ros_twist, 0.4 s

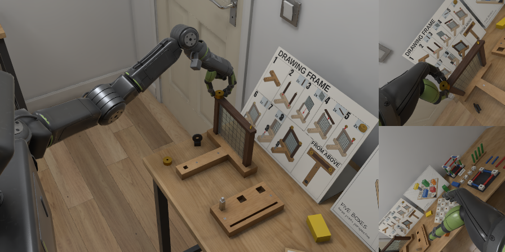R 470 -266 349, 46 81 -37, 78 -57 -27, 96, tips 15 -12 123, 21 106 124, 4 106 125, -13 107 122, -28 104 102. L 638 463 199, 0 0 -100, -98 21 0, 22, tips 16 -28 124, 24 -65 125, 6 -66 125, -10 -41 58, -21 -40 52. Base. Camera 199 -534 1052, 24 70 -68, 94 -33 -1

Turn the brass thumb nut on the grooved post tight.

right_twist: {linear: {x: 0.000, y: 0.000, z: 0.000}, angular: {x: 0.00, y: 0.00, z: 0.00}}
right_gripper: {position: 0.096}
right_thumb: {thumb_x: 0.000, thumb_y: 0.000, thumb_z: 0.000}
right_index: {index_x: 0.000, index_y: 0.000, index_z: 0.000}
right_middle: {middle_x: 0.000, middle_y: 0.000, middle_z: 0.000}
right_ring: {ring_x: 0.000, ring_y: 0.000, ring_z: 0.000}
right_little: {little_x: 0.000, little_y: 0.000, little_z: 0.000}
left_twist: {linear: {x: -0.002, y: 0.000, z: -0.001}, angular: {x: -0.02, y: -0.01, z: -0.09}}
left_gripper: {position: 0.009}
left_thumb: {thumb_x: -0.001, thumb_y: 0.040, thumb_z: 0.013}
left_index: {index_x: 0.002, index_y: -0.018, index_z: 0.005}
left_middle: {middle_x: 0.001, middle_y: -0.019, middle_z: 0.008}
left_ring: {ring_x: 0.000, ring_y: 0.001, ring_z: 0.000}
left_little: {little_x: -0.002, little_y: 0.000, little_z: 0.001}
cmd_vel: {linear: {x: 0.000, y: 0.000}, angular: {z: 0.000}}
